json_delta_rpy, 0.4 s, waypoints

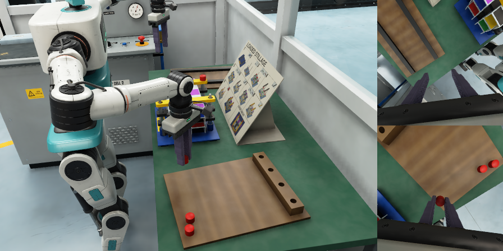R 349 -396 913, 0 0 -100, -73 -68 0, 25. L 380 320 1037, 0 0 -100, -56 -83 0, 68. Base. Camera 232 -1161 1539, 15 83 -55, 98 -20 -4

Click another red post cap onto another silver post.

{"right": {"position": {"x": 45.8, "y": 125.4, "z": 64.8}, "rotation": {"roll": 0.2, "pitch": 0.2, "yaw": 5.5}, "grip": 0.00}, "left": {"position": {"x": 0.0, "y": 0.1, "z": 0.0}}, "base": {"forward": 0.0, "left": -0.1, "turn_left": 0.0}}
